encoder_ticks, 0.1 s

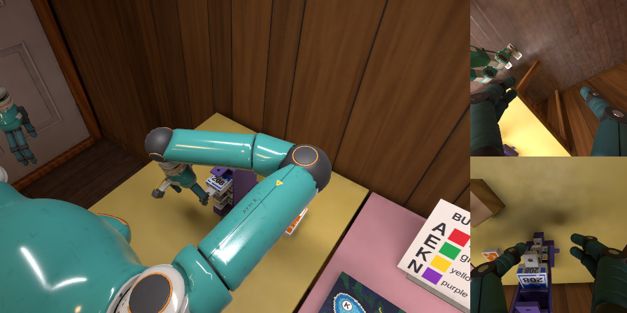R joints 114 47 -78 127 85 -89 25, 385 -43 137, 24 -4 -97, 16 99 0, 69, tips 0 -44 145, 12 42 147, -12 42 147. L joints 86 135 -74 130 -67 73 62, 281 459 170, 3 -4 -100, 68 73 -1, 102, tips 0 60 146, 12 -59 147, -12 -59 147. Torso joints 429. Base. Camera -24 -402 832, 61 34 -72, 48 -88 0
3344,2582,1157,3496,3013,1035,2331,69,0,-44,145,12,42,147,-12,42,147,3031,3582,1206,3523,1283,2878,2754,102,0,60,146,12,-59,147,-12,-59,147,429,0,0,2048

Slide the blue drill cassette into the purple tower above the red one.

3340,2577,1155,3453,3006,1041,2291,69,0,-44,145,12,43,147,-12,43,147,3031,3582,1206,3524,1283,2878,2754,102,0,60,145,12,-59,146,-12,-59,147,429,0,0,2048
